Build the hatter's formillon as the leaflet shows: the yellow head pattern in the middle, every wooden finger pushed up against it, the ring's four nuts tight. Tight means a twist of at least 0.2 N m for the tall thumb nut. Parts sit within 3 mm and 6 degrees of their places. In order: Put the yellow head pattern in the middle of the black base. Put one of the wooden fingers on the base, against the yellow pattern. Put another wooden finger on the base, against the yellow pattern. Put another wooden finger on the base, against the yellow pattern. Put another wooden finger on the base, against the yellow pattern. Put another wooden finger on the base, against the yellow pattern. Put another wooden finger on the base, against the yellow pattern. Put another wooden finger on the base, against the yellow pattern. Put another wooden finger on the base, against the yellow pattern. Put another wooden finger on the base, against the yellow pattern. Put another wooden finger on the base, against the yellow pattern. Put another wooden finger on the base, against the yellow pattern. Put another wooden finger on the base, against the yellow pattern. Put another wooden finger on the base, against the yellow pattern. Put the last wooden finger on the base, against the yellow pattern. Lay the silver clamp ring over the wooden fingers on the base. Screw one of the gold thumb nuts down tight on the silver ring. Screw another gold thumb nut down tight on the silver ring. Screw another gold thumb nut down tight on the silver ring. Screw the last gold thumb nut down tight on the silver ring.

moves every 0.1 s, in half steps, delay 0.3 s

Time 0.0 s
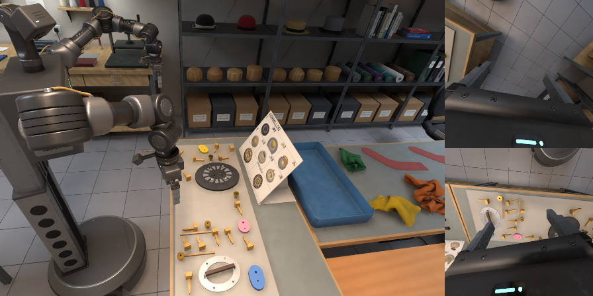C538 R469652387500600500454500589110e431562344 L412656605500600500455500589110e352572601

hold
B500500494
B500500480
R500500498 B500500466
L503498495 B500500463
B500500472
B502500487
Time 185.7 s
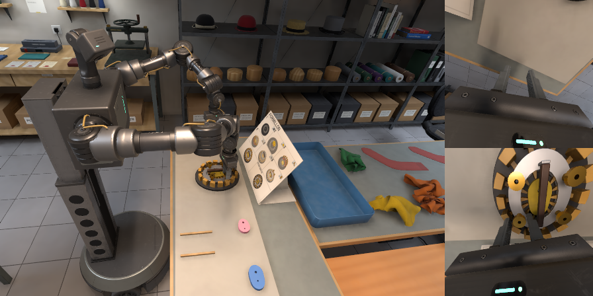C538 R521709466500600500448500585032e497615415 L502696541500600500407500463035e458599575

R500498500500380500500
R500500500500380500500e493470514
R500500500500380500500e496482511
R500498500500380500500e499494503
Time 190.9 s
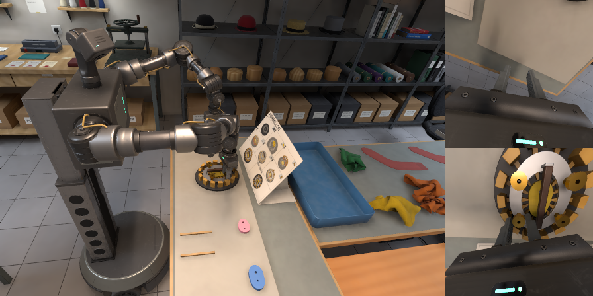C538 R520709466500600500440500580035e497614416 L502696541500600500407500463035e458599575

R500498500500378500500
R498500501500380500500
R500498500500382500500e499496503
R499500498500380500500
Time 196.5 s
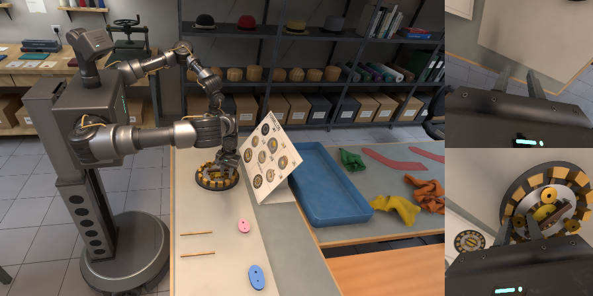C538 R520709466500600500401500517032e496611417 L502696541500600500407500463035e458599575

R500498500500382500500e498492505
R500498500500382500500
R500500500500382500500e500500500
R500500500500382500500e501504497
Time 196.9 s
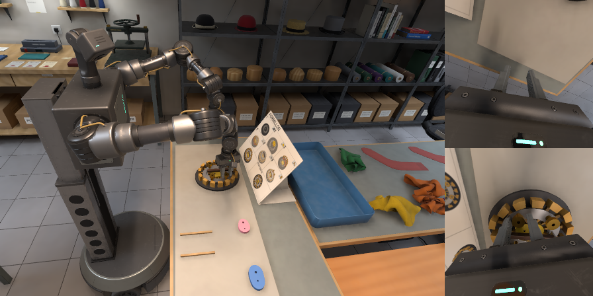C538 R520709466500600500424500435032e495608419 L502696541500600500407500463035e458599575

R500500500500382500500e501502497
R500500500500380500500e500500500
R500500500500382500500e500500500
R500500500500382500500e499496498
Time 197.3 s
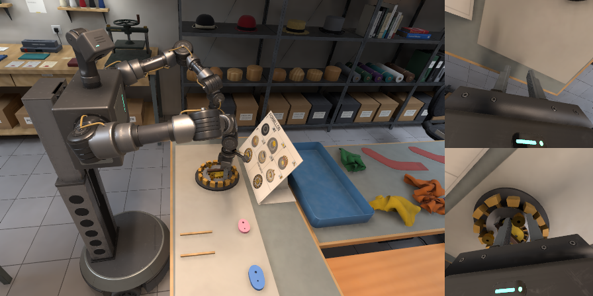C538 R520709466500600500502500400032e495608419 L502696541500600500407500463035e458599575

R500500500500384500500e500500496
R499500498500382500500e500500496
R500500500500382500500e499496498
R500498500500382500500e500498500
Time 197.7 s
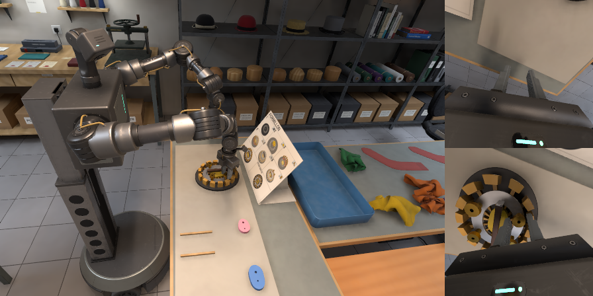C538 R520709466500600500578500438032e495607419 L502696541500600500407500463035e458599575

R498498501500382500500e501502497
R500500500500384500500e500500500
R500500500500382500500e501504502
R500500500500380500500
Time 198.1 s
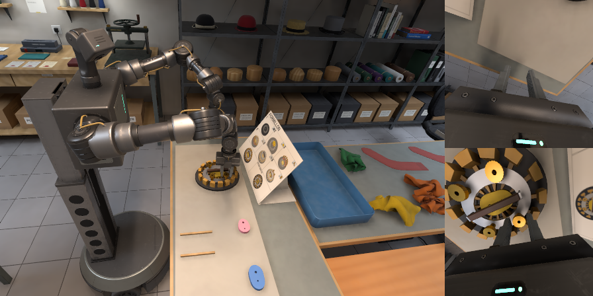C538 R520709466500600500598500521032e495607419 L502696541500600500407500463035e458599575

R500500500500398500484
R498498501500476500500
R498498501500562500500
R498498501501604502500
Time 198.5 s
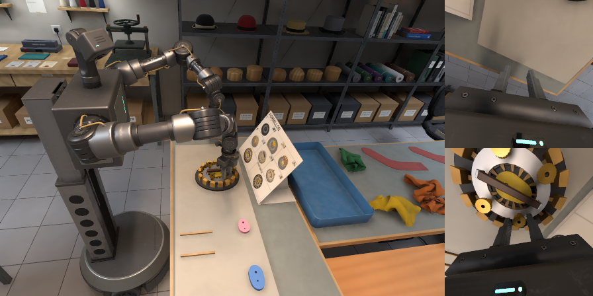C538 R521709466500600500548500588025e495606420 L502696541500600500407500463035e458599575

R498498501501614502500
R498498501500612500500
R500498500500612500500
R500498500500610500500
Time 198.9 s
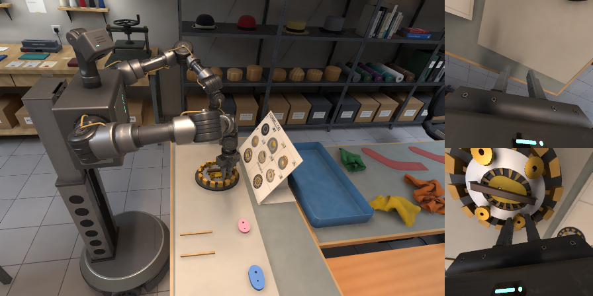C538 R521709466500600500590500543025e496610418 L502696541500600500407500463035e458599575

R500500500500610500500
R500500500500612500500
R500500500500610500500e501508497
R500500500500610500500e499492503
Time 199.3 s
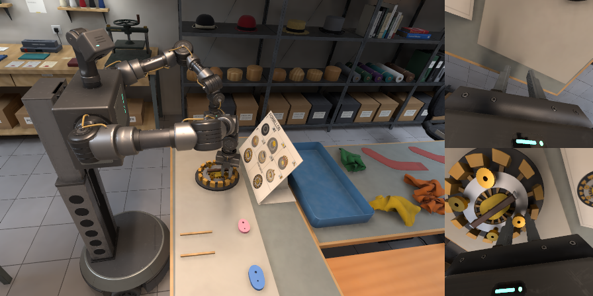C538 R521709466500600500593500462025e497616416 L502696541500600500407500463035e458599575

R500500500499610498500e500496500
R500500500499610498500e500500500
R500500500500610500500e500500500
R500500500500612500500e500498500
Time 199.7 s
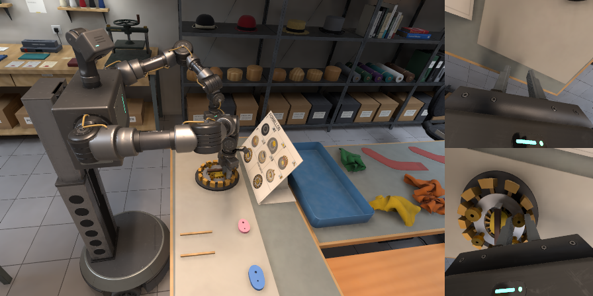C538 R521709466500600500535500406025e497617415 L502696541500600500407500463035e458599575

R500500500500612500500e500502500
R500500500500610500500e500498500
R499500498500602500500
R499500498500566500500
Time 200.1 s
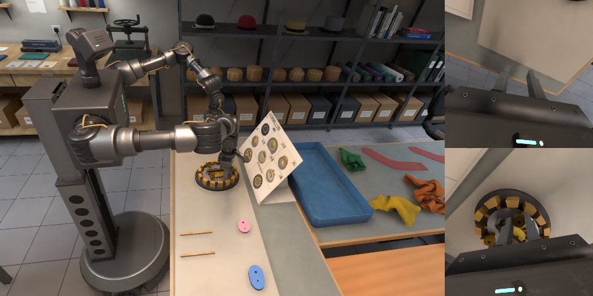C538 R521709466500600500455500411025e497617415 L502696541500600500407500463035e458599575

hold
R499498498500504500500
hold
R500498500500508500500e499490503
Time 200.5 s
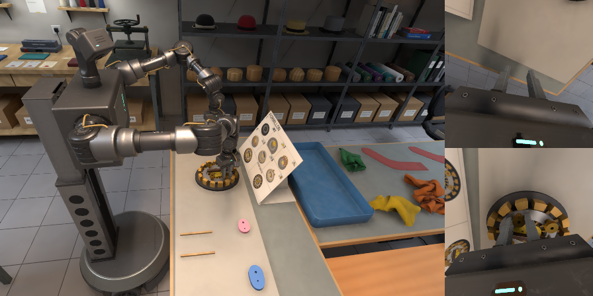C538 R521709466500600500418500443025e497618415 L502696541500600500407500463035e458599575

R500498500500548500500e499488503
R500498500500592500500e499492503
R499498498500612500500e499498503
R499498498500610500500e500504500
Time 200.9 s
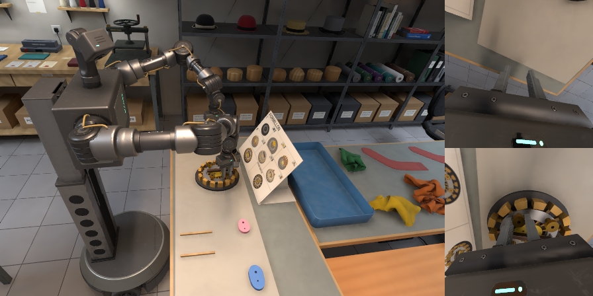C538 R521709466500600500407500464025e497617415 L502696541500600500407500463035e458599575

R498500501500570500500
R498500501500526500500
hold
hold
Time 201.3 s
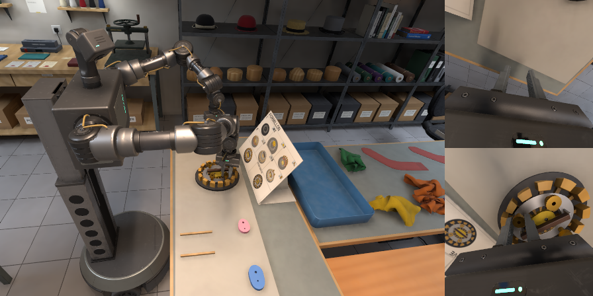C538 R521709466500600500403500524024e497617415 L502696541500600500407500463035e458599575

hold
hold
R498500501500534500490e499494503
R498500501500566500500e499492503
R500498500500580500500
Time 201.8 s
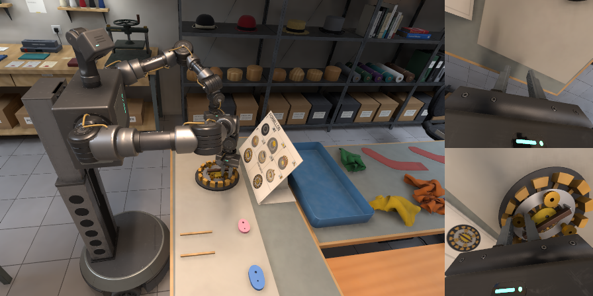C538 R521709466500600500404500526024e497617415 L502696541500600500407500463035e458599575

R500498500500576500500e500498500
R500500500501550502500
hold
hold
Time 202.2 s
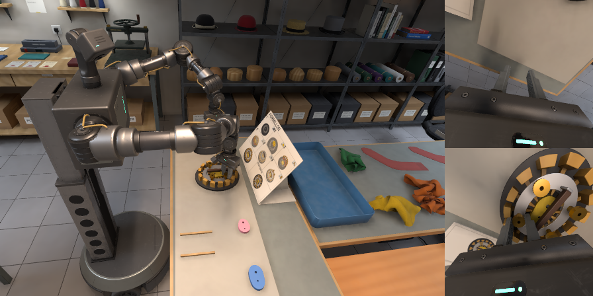C538 R521709466500600500429500570025e497617415 L502696541500600500407500463035e458599575

hold
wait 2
R498500501500524500500
R498500501500544500500e500504500
R500500500500534500500
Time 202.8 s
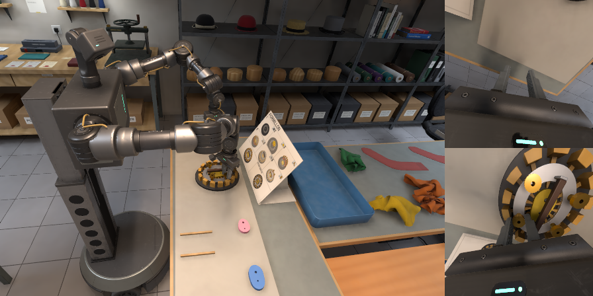C538 R521709466499600500435500576025e497617415 L502696541500600500407500463035e458599575

hold
hold
hold
hold
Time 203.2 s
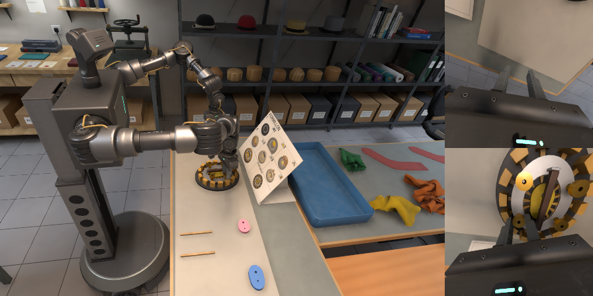C538 R520709466500600500452500588024e497617415 L502696541500600500407500463035e458599575

R500498500500524500500
R500498500500544500500
R500500500500534500500
hold
hold
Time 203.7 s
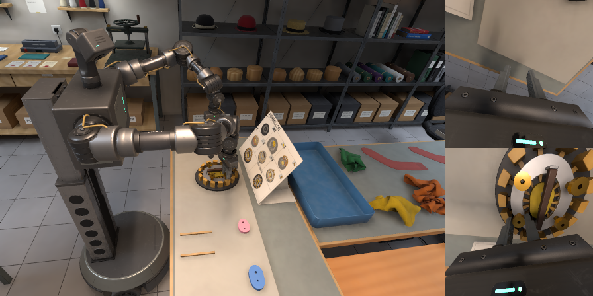C538 R520709466500600500462500592025e497618415 L502696541500600500407500463035e458599575

hold
R497500499500500500510
R497500499500500500507
hold
hold
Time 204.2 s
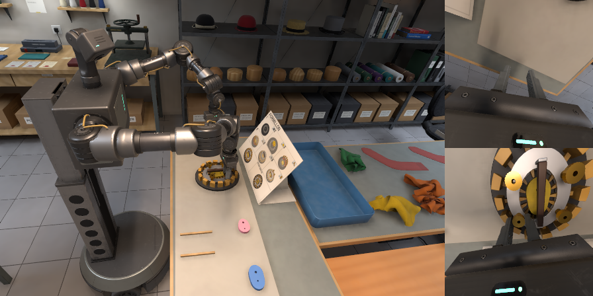C538 R521709466500600500471500596025e497619415 L502696541500600500407500463035e458599575

hold
hold
R501500502500478500500
R500500500500440500500
R500498500500410500500e498476505
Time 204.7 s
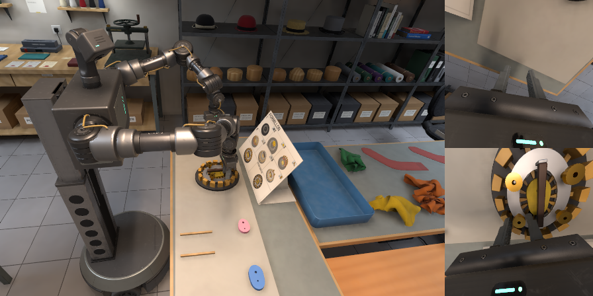C538 R520709466500600500471500596032e497619414 L502696541500600500407500463035e458599575

R500498500500402500500
R500498500500402500500
R500500500500400500500e496474506
R500500500500400500500
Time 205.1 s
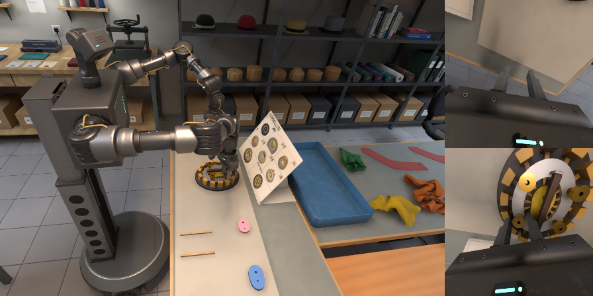C538 R520709466500600500430500571032e497615416 L502696541500600500407500463035e458599575

R500500500500400500500
R498498501500422500485
R500498500500462500500
R500500500
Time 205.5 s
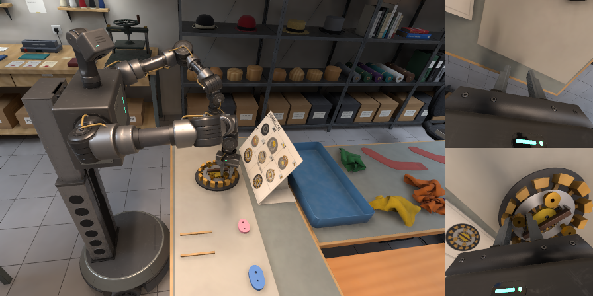C538 R520709466500600500400500505032e496610418 L502696541500600500407500463035e458599575

hold
R498500501500528500500
R498500501500574500500e503514492
R499500498500606500500
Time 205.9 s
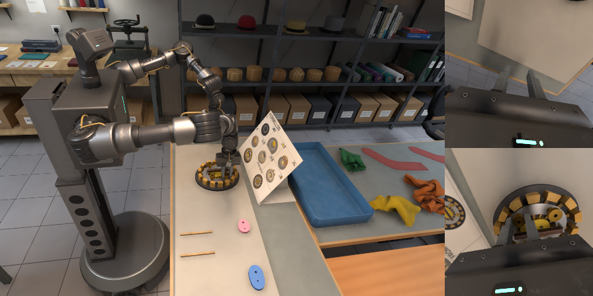C538 R521709466500600499402500479025e496609418 L502696541500600500407500463035e458599575

R499500498500616500500
R497500499500618500500e504526489
R498500501500618500500
R500500500500592500500
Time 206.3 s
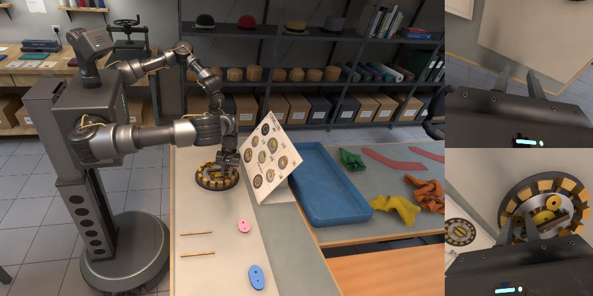C538 R521709466500600500406500535025e497614416 L502696541500600500407500463035e458599575

R500500500500546500500
hold
R500500500500502500490
hold
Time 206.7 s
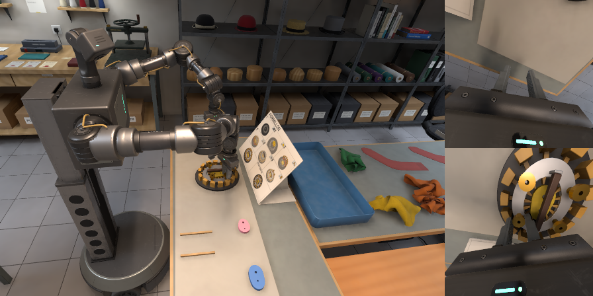C538 R520709466500600500454500589025e497618415 L502696541500600500407500463035e458599575

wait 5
R500500500500500500511
hold
hold
hold
hold
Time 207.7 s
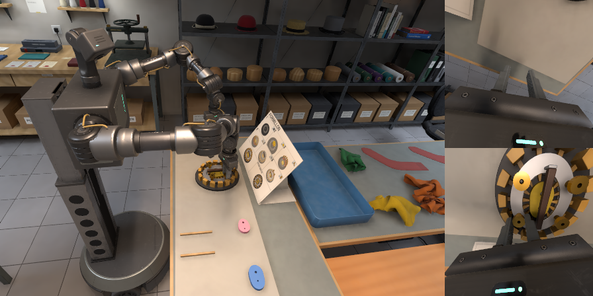C538 R520709466500600500455500589024e497618415 L502696541500600500407500463035e458599575

hold
R498490501
R498474501
R499466498500498500500e498470495
R497470497500496500500e497466497
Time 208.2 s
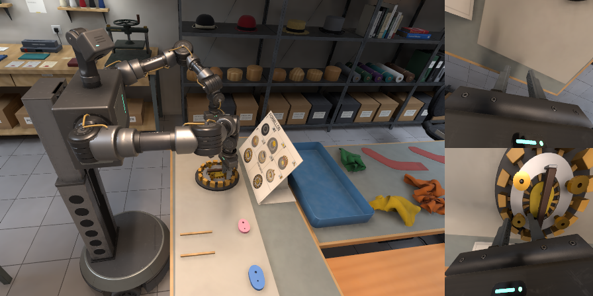C538 R520709466500600500455500589035e497618415 L502696541500600500407500463035e458599575

R490480498500480500500e496464500
R483490497500456500500e497472497
R473498495500432500500e497476493
R466500493500414500500e498482486
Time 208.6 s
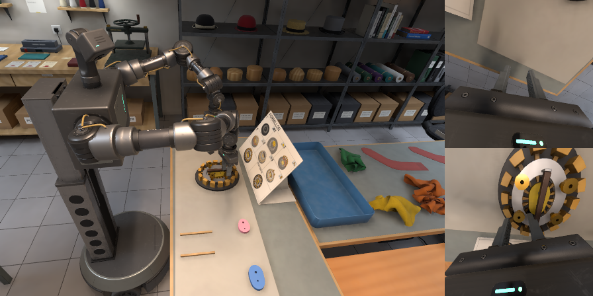C538 R520703466500600500450500586035e496611414 L502696541500600500407500463035e458599575

R461500491501406502500
R459498492501404502500
R460500494500404500500
R462500493500408500500
